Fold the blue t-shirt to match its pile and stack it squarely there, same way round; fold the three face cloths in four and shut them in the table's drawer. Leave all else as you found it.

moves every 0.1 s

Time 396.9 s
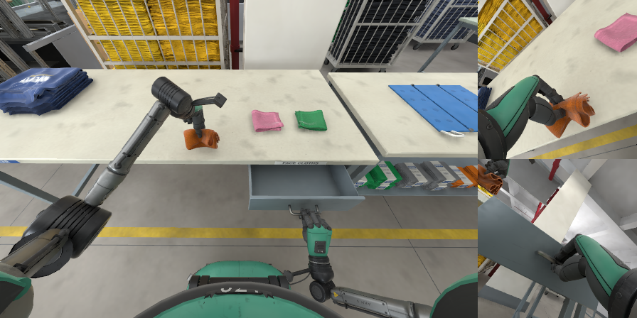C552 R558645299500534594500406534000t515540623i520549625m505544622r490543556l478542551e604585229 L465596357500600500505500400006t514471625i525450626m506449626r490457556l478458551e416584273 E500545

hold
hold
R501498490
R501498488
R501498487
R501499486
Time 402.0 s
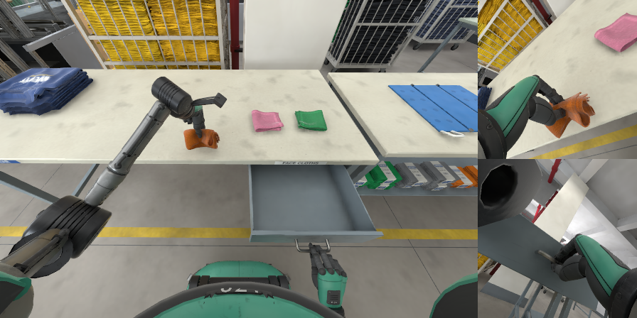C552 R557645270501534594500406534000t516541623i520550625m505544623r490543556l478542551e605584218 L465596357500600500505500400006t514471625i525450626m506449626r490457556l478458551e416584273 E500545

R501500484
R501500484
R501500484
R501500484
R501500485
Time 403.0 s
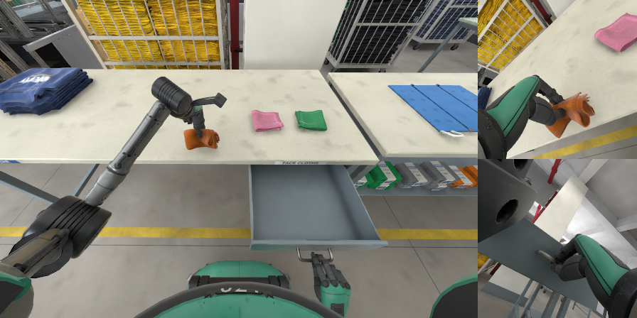C552 R557645263501534594500406534000t516541623i520550625m505544623r490543556l478542551e604584216 L465596357500600500505500400006t514471625i525450626m506449626r490457556l478458551e416584273 E500545

R501500485
R501500486
R501500487
hold
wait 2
Ri499484492m499490494
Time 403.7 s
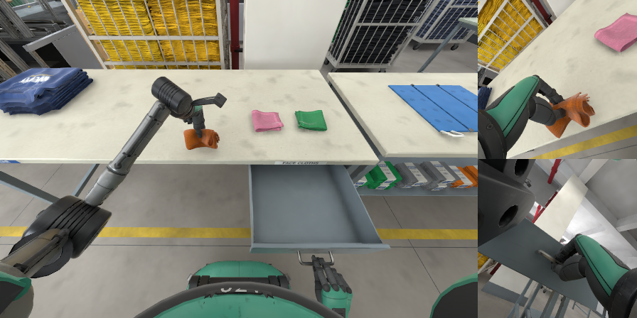C552 R557645261501534594500406534000t516541623i520550625m505545623r490543556l478542551e604584215 L465596357500600500505500400006t514471625i525450626m506449626r490457556l478458551e416584273 E500545

hold
hold
R499499499500500500500
hold
Rt502528486
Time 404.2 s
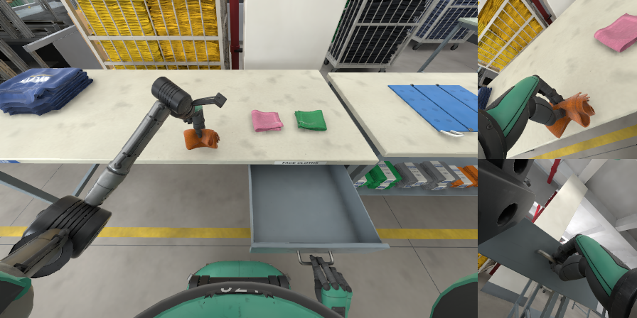C552 R557645262501534594500406534000t517542623i525548624m506543622r490543556l478542551e604584216 L465596357499600501505501400006t514471625i525450626m506449626r490457556l478458551e416584274 E500545

hold
R500500500500500500500
Ri493485493
Rt503528486
R500499499
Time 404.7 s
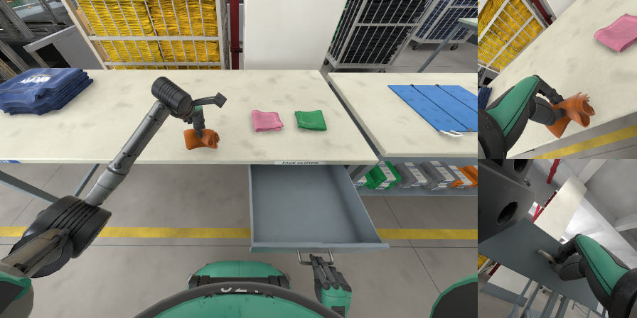C552 R557646263501533594501406533000t517542623i525549625m506542622r490543556l478542551e604585216 L465596357500600501505501400006t514471625i525450626m506449626r490457556l478458551e416584274 E500545

R500499498t502521490i495488495m498494497
R500499494t500507497i498497499m499498499
R499499491499499499500t499499500i500501500m499501500e501498493
R499500491t499498499i500503500m499502499e501497491
Rt499498499i501504500m500502499e501497491
R500499494499500500500t499498500i500502500m501501499
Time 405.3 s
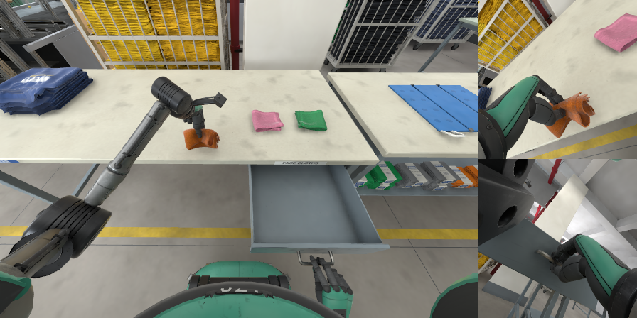C552 R557645261501534594500406534000t517539623i527553626m505548624r490543556l478542551e604584213 L465596357500600501505501400006t514471625i525450626m506449626r490457556l478458551e416584273 E500545

R500499496t499494501i500505500m501504499r500499501l500499501
Rt499486501i498512500m501514500r500499502l500500503e500498493
R500500498t499484501i497515500m501520499r500498506l500499504
R500500499t499490501i498511500m501520499r500499504l501498506
Rt499497501i498505500m500510501r500499507
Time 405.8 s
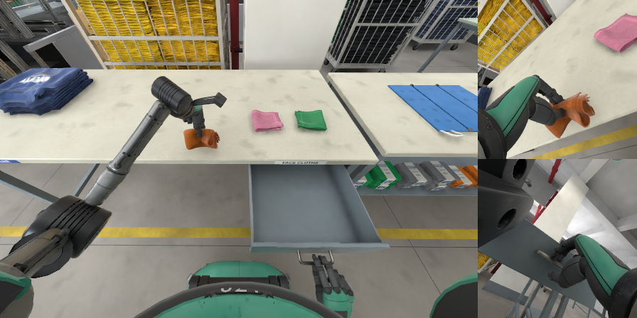C552 R557645260501535594500406535030t516524624i525568626m507568624r490541561l478541555e604583212 L465595357500600501505501400006t514471625i525450626m506449626r490457556l478458551e416584274 E500545

Rm499501501l500499502
Rr500499503l500500502
Rr500500502
hold
hold
Rl501499501
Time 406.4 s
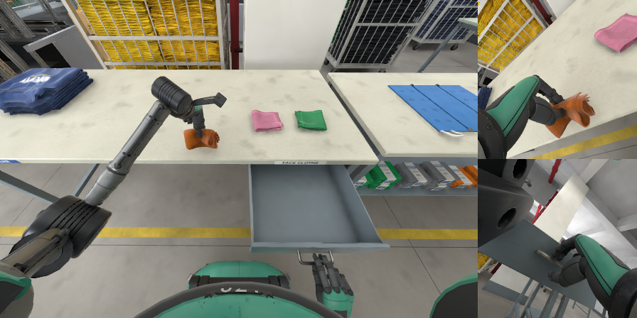C552 R557645261501535594500406535030t515524625i524569626m506570625r490540566l478540559e604583212 L465595357500600501505501400006t514471625i525450626m506449626r490457556l478458551e416584274 E500545

Re501501507
R500499500i500501500e501501512
R500498497499500500500t500494500i500506500m500506501e502500509
R500497491498500500500t500488500i500512500m500512501
R500490486496500501500t500484500i500516500m500516501
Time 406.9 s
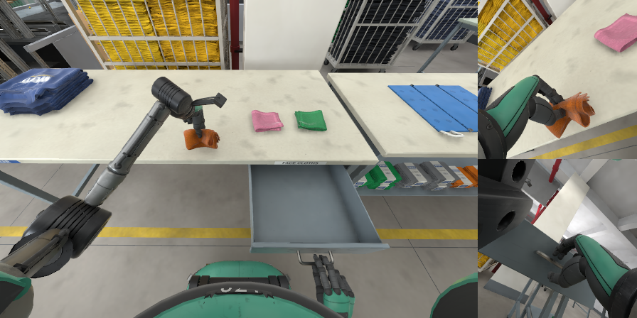C552 R557645259501536593500407536041t515519625i524575626m506575626r490540566l479539560e605583215 L465596357499600501505501400006t514471625i525450626m506449626r490457556l478458551e416584274 E500545

R501480485494500501500m500511500 L500499500500501499500
R503470489493500500500 L500499500500502499500
R505461495493500500500 L500500499500502500500
R509458500492500500500 L501500497500504500500
R513458504492500500500 L503500495500506500500
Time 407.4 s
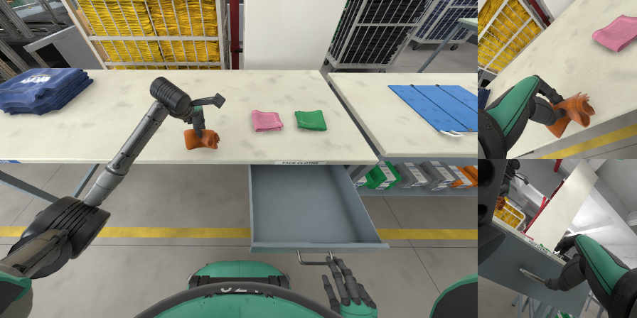C552 R559630255501548588501412548064t515507625i524586626m506586626r490540566l479539560e616569215 L465596357500600500501500400006t514471625i525450626m506449626r490457556l478458551e415584273 E500545

R517464513492499500500 L504500492500508500500
R521471523492499500500 L504500490500509500500m498518490
R523478532492500500500 L505500488499510500500
R523483535493500500500 L507499487499511500500
R522487537493500500500 L508499486500512500500
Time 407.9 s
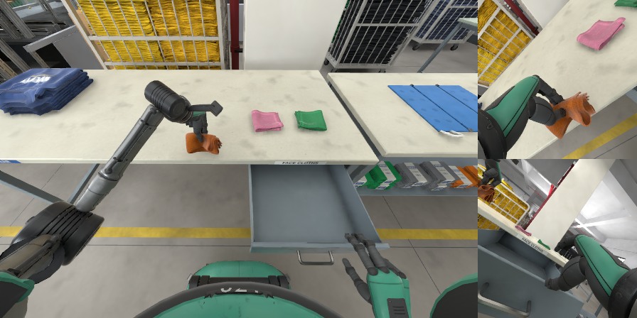C552 R570616266500561579500420561064t515507625i524586626m506586626r490540566l479539560e626545223 L468596352500600500485500401006t515471625i525450626m506450626r490457556l478458551e413584271 E500545

R522489538492500500500 L508500485500513500500
R522491539491500500500 L509501484500513500500
R521493539491500500500 L510500485500512499500
R520494540492501500500 L511500485500512499500
R519494540492501500500 L512501484500512500500
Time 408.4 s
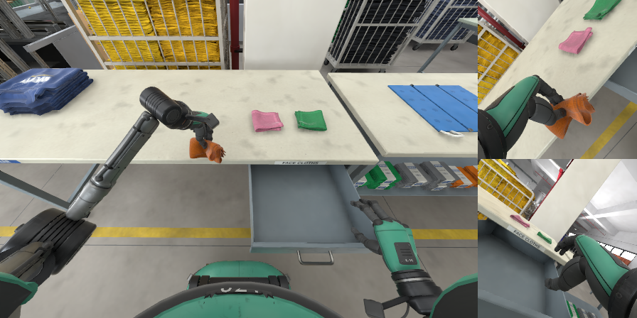C552 R581613286500572569500431572064t515507625i524586626m506586626r490540566l479539560e627525229 L473596344500600500464500407006t516471625i525450626m506450626r490457556l478458551e410585267 E500545

R517494541491500500500 L514501482500513500500
R515494542491500500500 L515501481500514500500
R510493542491500500500 L516502480499516499500
R505492541491500500500 L518502479499516500500
R502491538492501500500 L519502478500516500500
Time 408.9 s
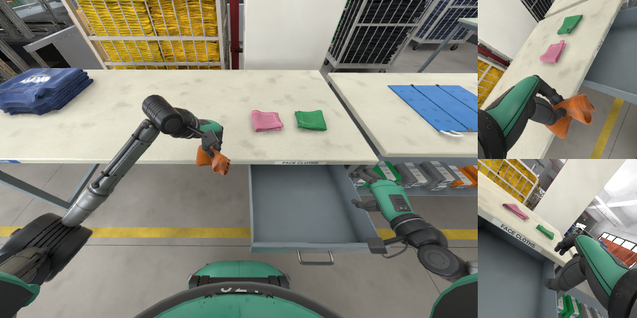C552 R588611307500583557501444583064t515507625i524586626m506586626r490540566l479539560e625516230 L481597334500600500441500419006t517471625i525450626m506451626r490457556l478458551e409586265 E500545

R500490534493501500500 L520502477500516500500
R499490531494501499500 L522503476500516499500
R498490530494501499500 L523503476500516499500
R498490530494501500500 L524503476500516500500m498516490
R499490530493502500500 L525503476499516500500
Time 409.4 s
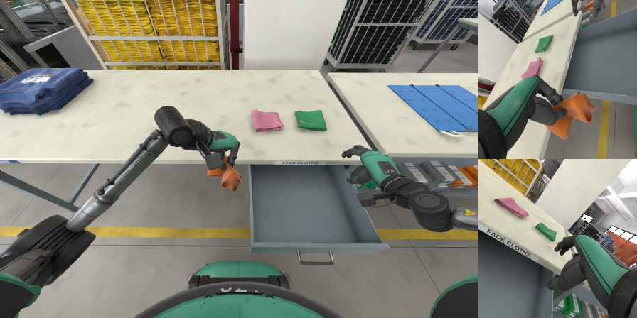C552 R588606323501589546502454589064t515507625i524586626m506586626r490540566l479539560e625517230 L492599322500600501421500439006t518471625i525450626m506451626r490457556l478458551e410587265 E500545

R498490531493502500500 L527504476499516499500
R498491534493502500500 L527505475500517499500
R498492535492502500500 L528505476500516500500
R499492534492502501500 L529505477500515500500
R500492534492502501500 L530507477500514500500
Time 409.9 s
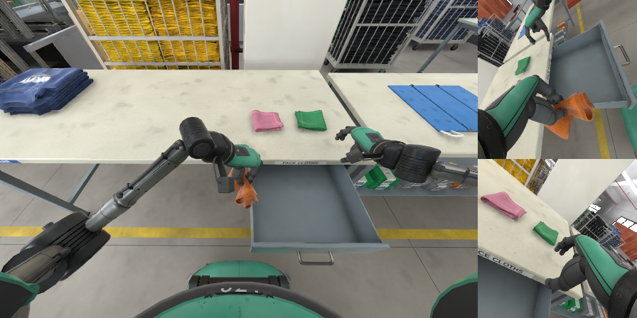C552 R587602340502594534505465594064t515507625i524586626m506586626r490540566l479539560e627534233 L506601309500600500407500463005t519471625i525450626m506452626r490457556l478458551e416589267 E500545

R498493537491501501500 L532508476500515499500
R494494540490500501500 L534509476500515499500
R492494543490499500500 L534511478500514499500
R493495544491500500500 L531513480500513500500
R494495544492500500500 L526514483500511500500
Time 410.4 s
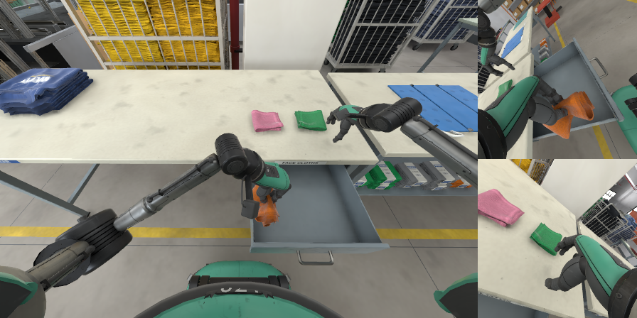C552 R585599361501598519507481598064t515507625i524586626m506586626r490540566l479539560e616564249 L523607297500600500401500488005t520471625i525450626m506452625r490457556l478458551e427591269 E500545

R495497544493501500500 L521515487500508499500
R496498545494501500500 L517517490499506499500
R497500545494501500500 L514519492499504500500
R498501545494501500500 L513522494500504500500
R498502542495501500500 L510523496
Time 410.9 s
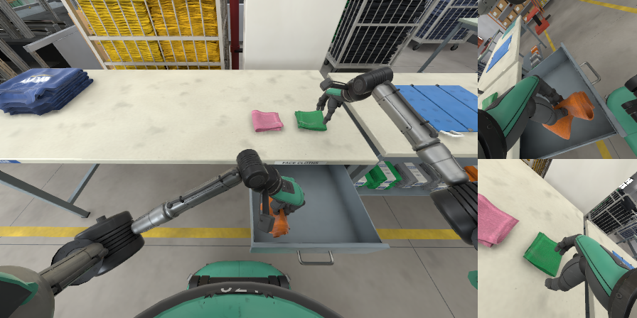C552 R583598383499600505508495600064t515507625i524586626m506586626r490540566l479539560e598565275 L532616292499600500400499499005t520471625i525450626m506453625r490457556l478458551e433593268 E500545

R498502538497501499500 L507523497500502499500
R499502531498501499500 L504519498
R500502523499501499500 L502515498
R502502514 L501509499
R503502506500501499500 L500504500
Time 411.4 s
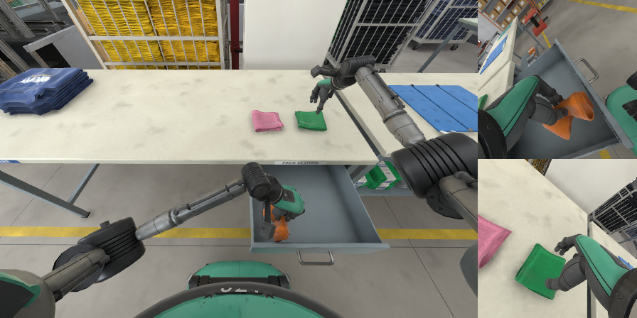C552 R582599398500600501509499600064t515507625i524586626m506586626r490540566l479539560e584557289 L534626291500600499400500500005t520471625i524450626m506453625r490457556l478458551e433595266 E500545

hold
hold
hold
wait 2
R501499500
hold
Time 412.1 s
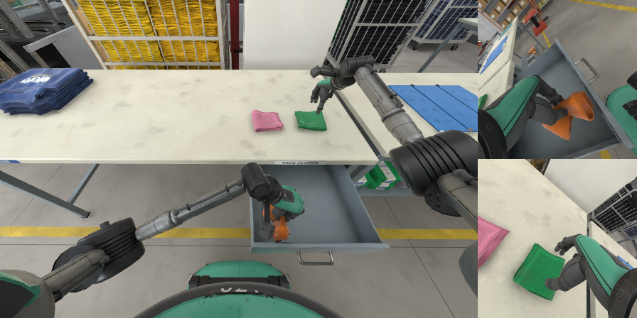C552 R583599398500600500509500600064t515507625i524586626m506586626r490540566l479539560e583557290 L534626292500600500400500500005t520471625i524450626m506453625r490457556l478458551e433595266 E500545

hold
R500500500
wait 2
L500501500500501500500
L501504500
L501507501
L501510502501500500500
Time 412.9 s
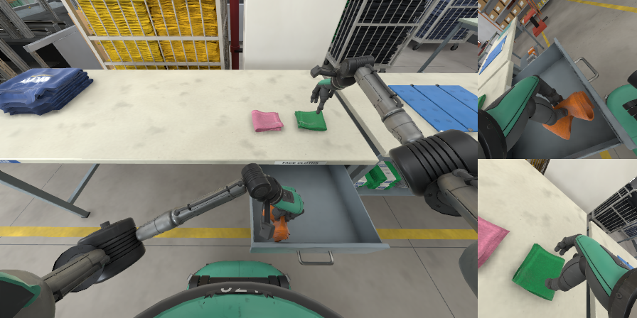C552 R583599398500600500509499600064t515507625i524586626m506586626r490540566l479539560e583556290 L534627292500600500400500501005t520471625i524450626m506453625r490457556l478458551e433595266 E500545

L501513502
L501515502
L500516502500501500500
L500515501
L500515500
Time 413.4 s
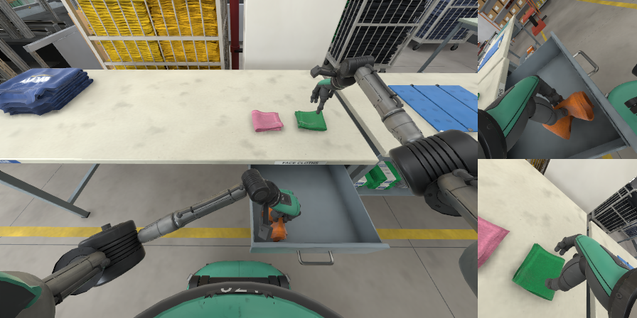C552 R583599398500600500509500600064t515507625i524586626m506586626r490540566l479539560e583556290 L534635293500600500400500501005t520471625i524450626m506453625r490457556l478458551e433596264 E500545

L500515500
L499516501
L498516501
L497514500
L498512499
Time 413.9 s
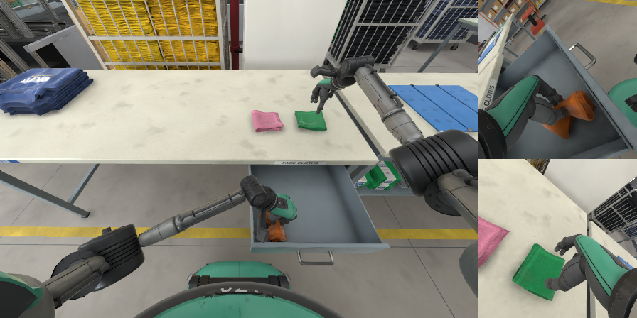C552 R583599398500600500509500600064t515507625i524586626m506586626r490540566l479539560e583556290 L534643293500600500400500501005t520471625i524450626m506453625r490457556l478458551e433597263 E500545

L498509499
L499507500
hold
hold
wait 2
Li493518492m498514491
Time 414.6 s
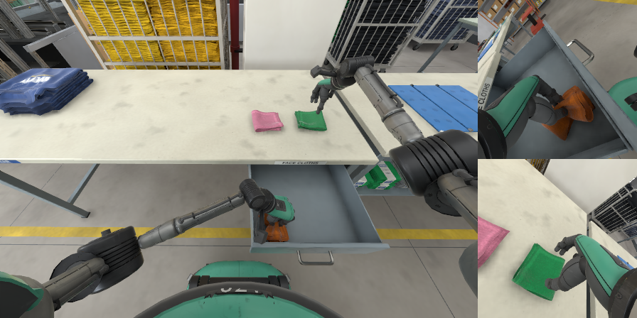C552 R583599398500600500509500600064t515507625i524586626m506586626r490540566l479539560e583556290 L533646293500600500400500501005t520471625i525450626m506453625r490457556l478458551e433597262 E500545

L499500500t498473490i497508496m499503495r500500502l500500501
Lt495498498i501485502m501480501r500501504l501503503
Lt494519499i501467501m500463501r500502508l501502507
Lt495526499i499470499m500468500r500501505l500501504
Lt498525499i498475497m499479499l500500503
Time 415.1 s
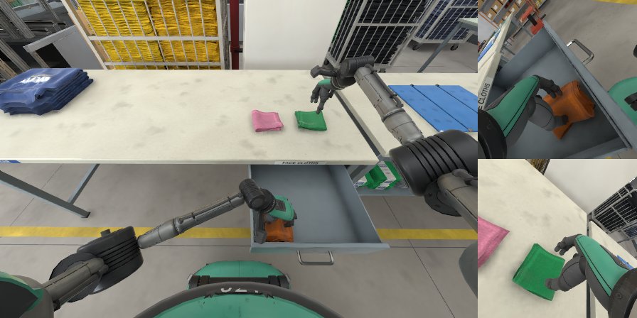C552 R583599398500600500509500600064t515507625i524586626m506586626r490540566l479539560e583556290 L533646293500600500400500501055t515489624i525420626m506418626r490459563l478460556e433597262 E500545

Lt499510500i498489498m500491499r500500502l500500502
Lt500502500
Lr500500502
Lr500500502l501500501
hold
Lr500501501
L499499500l500500501
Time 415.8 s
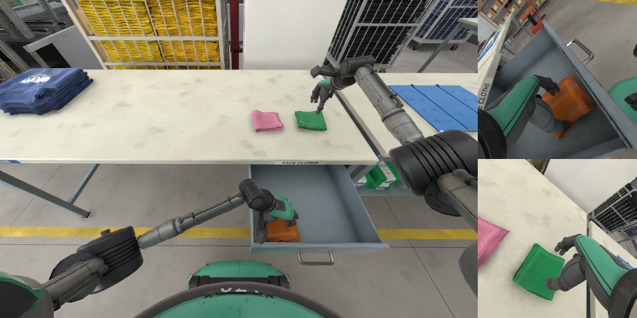C552 R583599398500600500509500600064t515507625i524586626m506586626r490540566l479539560e583556290 L533646294500600500400500501067t515494624i524412625m506412625r490460566l479461559e433597262 E500545

hold
hold
L500499500500499500500
hold
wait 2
L499500499
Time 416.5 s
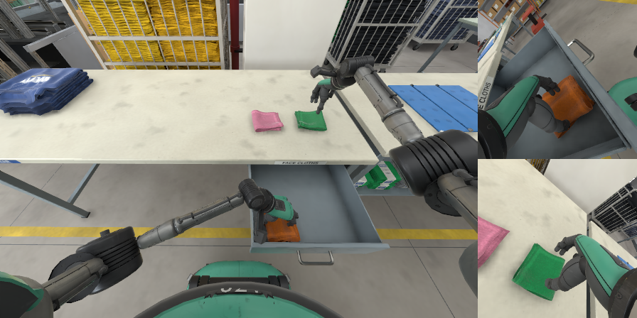C552 R583599398500600500509500600064t515507625i524586626m506586626r490540566l479539560e583556290 L533646294500600500400500501067t515494624i524412625m506412625r490460566l479461560e433597262 E500545

hold
hold
L500499500
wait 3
R500500500 L499493500
R500501500 L499487500499500500500
R499503500 L500478501
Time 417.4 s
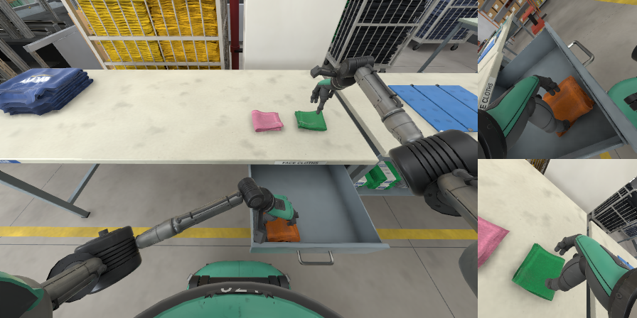C552 R583600398500600501509499600064t515507625i524586626m506586626r490540566l479539560e583556290 L532643293500600500400500501067t515494624i524412625m506412625r490460566l479461560e432597262 E500545

R499505500 L500472501
R499506499 L500464500
R499506499 L499460500
R499507500 L495458501500498500500
R499507500 L490459503500496500500
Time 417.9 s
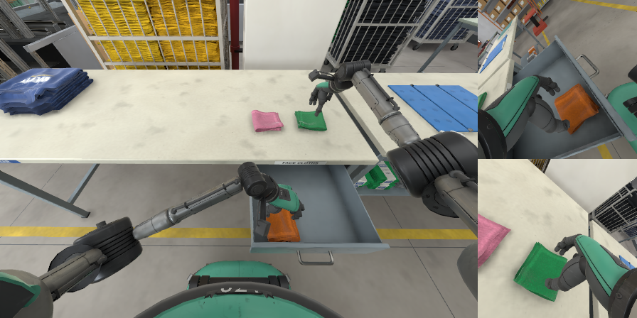C552 R583603398500600500509499600064t515507625i524586626m506586626r490540566l479539560e583557290 L532625294500600500400500500067t515494624i524412625m506412625r490460566l479461560e431594266 E500545

R499507500501500500500 L484462505500494500500
R498506500 L479465506500492500500
R499506499 L473471507499490501500
R499505499 L468477508499489501500
R499504500 L464482509500489500500
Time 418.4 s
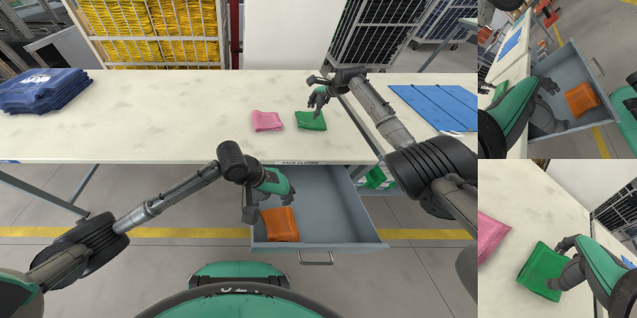C552 R582606398500600501509499600064t515507625i524586626m506586626r490540566l479539560e582559289 L520609297500600499401500485067t515494624i524412625m506412625r490460566l479461560e423591267 E500545

R499503500 L462485510500489500500
R499502500 L461488510500489501500
R500503500 L461489510500489501500
R500503500 L461490510500489500500
R499503500 L461491510499489500500
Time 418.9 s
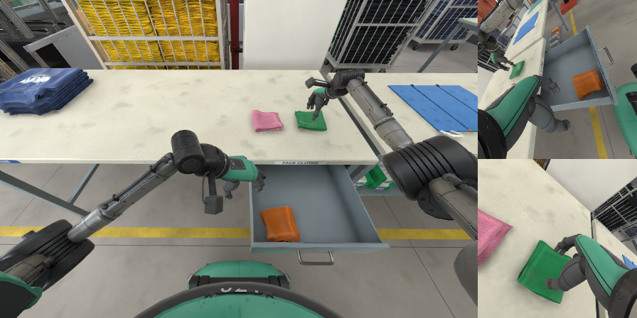C552 R582608398500600501509499600064t515507625i524586626m506586626r490540566l479539560e582559289 L500602302501600500406501465067t515494624i524412625m506412625r490460566l479461560e408588261 E500545

R499503499 L460491510499489501500e474491483
R500504499 L460491509500490501500e475490482
R501505500 L460492509500490500500e473487482
R500505500 L460493509500490500500e473484482
R499504500 L460494509500490501500
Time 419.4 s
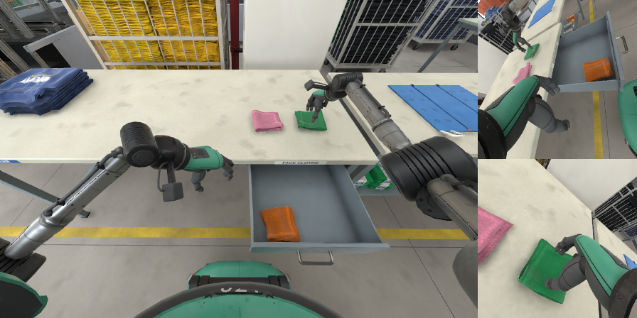C552 R582610398500600501509499600064t515507625i524586626m506586626r490540566l479539560e581560289 L480598307501600500414501449067t515494624i524412625m506412625r490460566l479461560e394581252 E500545

R499504500 L460494509500491501500
R500505499 L464495508500492500500
R500504500 L468496507500493500500
L476498505500495500500
R500501500 L483498503500497501500
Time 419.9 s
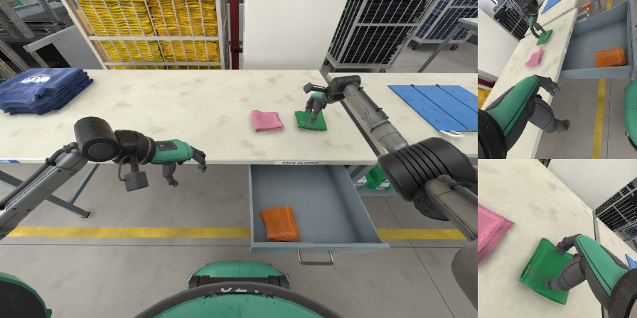C552 R582612398500600501509499600064t515507625i524586626m506586626r490540566l479539560e581560289 L462596312501600500422501438067t515494624i524412625m506412625r490460566l479461560e383572243 E500545

L491499502
hold
L500500500
R500500500
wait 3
L501500499
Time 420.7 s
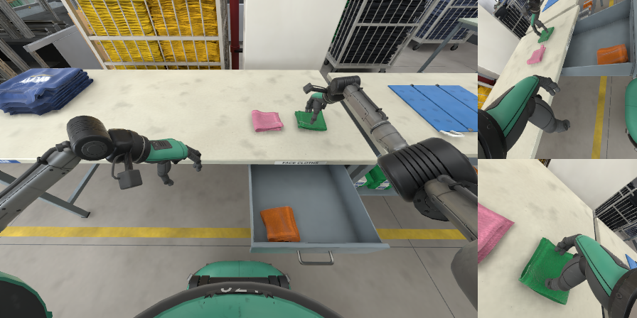C552 R582613398500600501509499600064t515507625i524586626m506586626r490540566l479539560e581561289 L460595312500600500423500437067t515494624i524412625m506412625r490460566l479461560e382571242 E500545

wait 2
L500500500
hold
R499500499
R499502499
R500504500
R500504500
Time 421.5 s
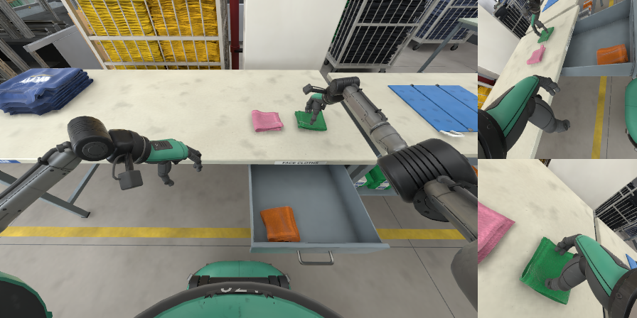C552 R581614398500600501509499600064t515507625i524586626m506586626r490540566l479539560e580561289 L460596312500600500423500437067t515494624i524412625m506412625r490460566l479461560e382571242 E500545

R500504500
R500504500
R500504500
R500503500
R500504500
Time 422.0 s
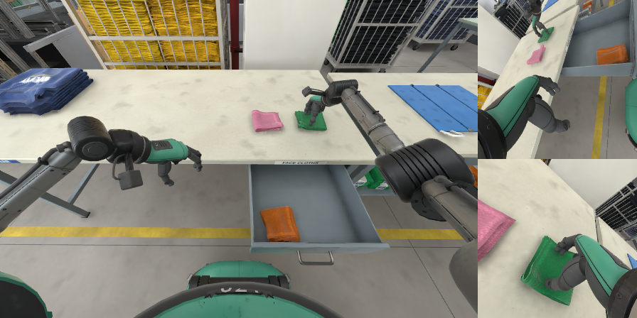C552 R581616398500600501509499600064t515507625i524586626m506586626r490540566l479539560e580561289 L460596312500600500423500437067t515494624i524412625m506412625r490460566l479461560e382571242 E500545

R500504500
R500504500
R500505500t500503500m500498500r500500499l500500499
Rt501507500i500498500m500496500r500500497l500500498
Rl501500497
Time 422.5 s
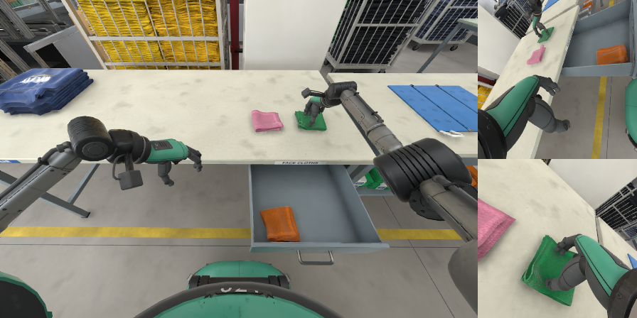C552 R582616399500600502509498600063t515508625i523586626m506585625r490540565l479539559e579561290 L460596312500600500423500437067t515494624i524412625m506412625r490460566l479461560e382571243 E500545

Ri500498500r500500497
Rt500503500i500498500m500497500r500500497l501500497
Ri500498500l500501498
Rt500501500r500501498
Rr500501500l500501500
Rr500500501l500500501
Rt500508499i500495499m500495499r500500502l500500502
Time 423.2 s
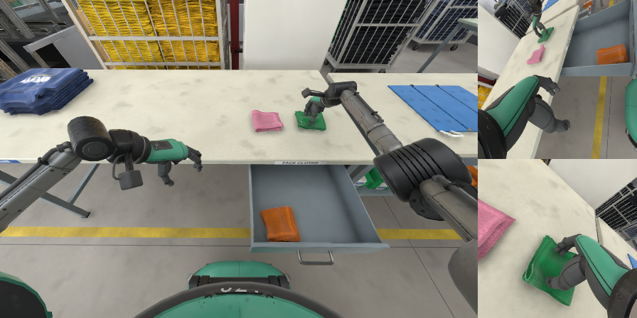C552 R581616399500600502509498600057t515511625i523584626m506582625r490541562l479540555e579561290 L460596312500600500423500437067t515494624i524412625m506412625r490460566l479461560e382571243 E500545

Rt501519497i500490499m500490498r499500500l500500501
R500505499t502531493i499484498m500484496r500501498l500501498
Rt502531492i499483498m500483496
Rt502523493i499484497m499485497r500500497
R500504499t501515495i499486497m499488498r500500497l500501498
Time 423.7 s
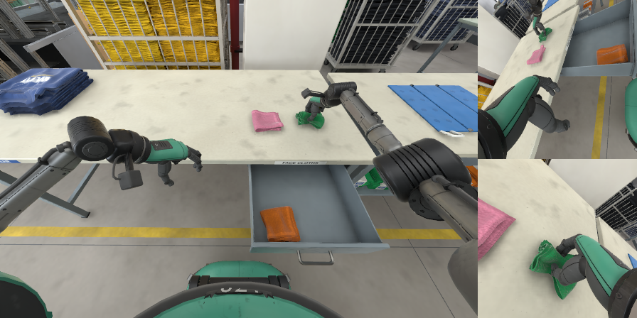C552 R581617399500600502509498600012t517539619i523568624m506565622r490541560l478541554e579561290 L460596312500600500423500437067t515494624i524412625m506412625r490460566l479461560e382571242 E500545

Rt501514495i499487497m499489498l500501498
R500505498t501516494i499487497m500489497r500501497l500501498
Rt501517493i499487497m500488496l500500498
Rt501519493i499486497m500487496
R501506499t501519492r499501499
Rt501520491i499485495m499487495
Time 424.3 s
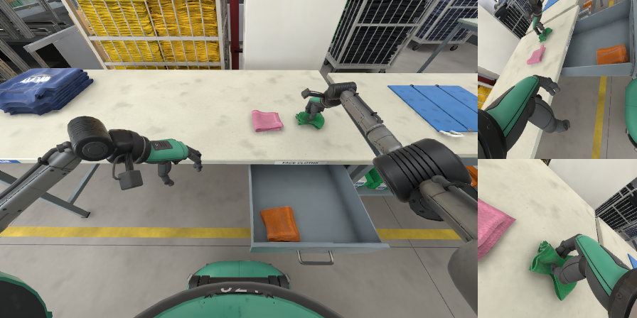C552 R581617399500600503509497600009t517539621i523564625m506562624r490542556l478541551e579561290 L460596312500600500423500437067t515494624i524412625m506412625r490460566l479461560e382571243 E500545

Rt501522490i499484495m499486494
hold
Ri498485495
Ri498485495m500486494
hold
R501501500499500500500t502523490
R501501498m499485494
R501499497498501500500i497485495
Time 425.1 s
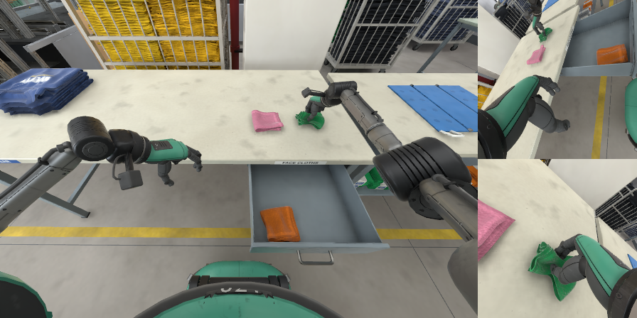C552 R582616399500600502509498600008t517538622i524562625m506560624r489543556l478541551e579561290 L460596312500600500423500437067t515494624i524412625m506412625r490460566l479461560e382571242 E500545

R501494497t501524489i497484494
R501488498t501525489m499485493
R500484498
R500482498
R501481497m500485493
